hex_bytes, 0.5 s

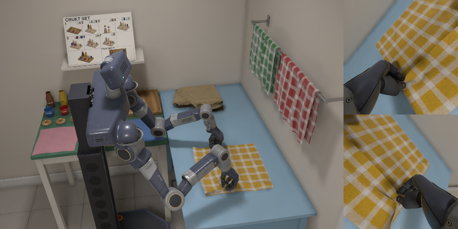R 207 1314 1263, -31 94 -10, 90 33 28, 0, tips 14 42 124, 22 54 126, 3 54 125, -13 51 122, -29 53 110. L 176 1314 1563, -33 94 1, -94 -33 4, 0, tips 16 -39 124, 22 -52 126, 5 -51 124, -13 -51 122, -29 -53 110. Base. Camera 2117, -3 57 82, 100 4 0

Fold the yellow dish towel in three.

8217DD8256267FB80192D7E766083A80C9318087FE8D18098058D87F38238CB7EA8218258289CE80B8069047EA9968487FF6C48047FD7198078097307F081F7367F4800800800
